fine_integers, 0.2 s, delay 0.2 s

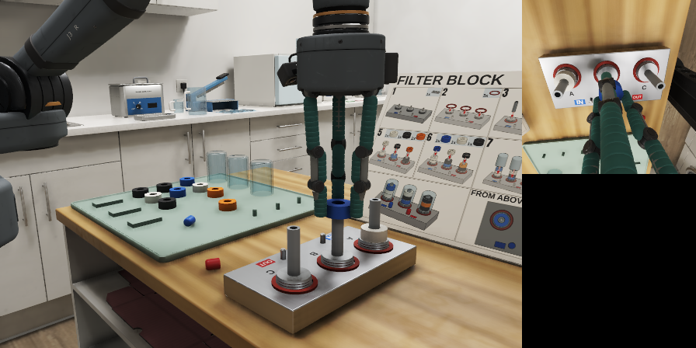R 453 -355 110, 0 0 -100, -76 -64 0, 33. Base. Camera 40 -687 267, 64 74 -22, 75 -66 -2
45344,-35547,11022,28470,-13235,76,3322,0,0,0

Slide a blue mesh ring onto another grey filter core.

45347,-35544,10707,28463,-13244,99,2925,0,4,0
